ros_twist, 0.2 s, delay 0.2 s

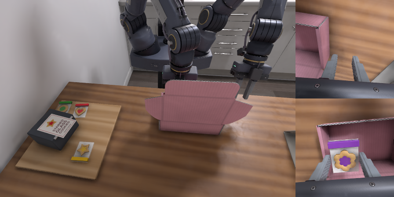R 493 22 124, 0 -1 -100, 3 100 -1, 58. L 473 261 116, 34 -10 -94, 0 99 -10, 30. Base. Camera 931 -27 563, -68 -10 -72, -9 99 -4

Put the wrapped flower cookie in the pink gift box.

right_twist: {linear: {x: 0.012, y: 0.145, z: -0.097}, angular: {x: 0.00, y: 0.00, z: 0.00}}
right_gripper: {position: 0.054}
left_twist: {linear: {x: 0.000, y: 0.000, z: 0.000}, angular: {x: 0.00, y: 0.00, z: 0.00}}
left_gripper: {position: 0.030}
cmd_vel: {linear: {x: 0.000, y: 0.000}, angular: {z: 0.00}}
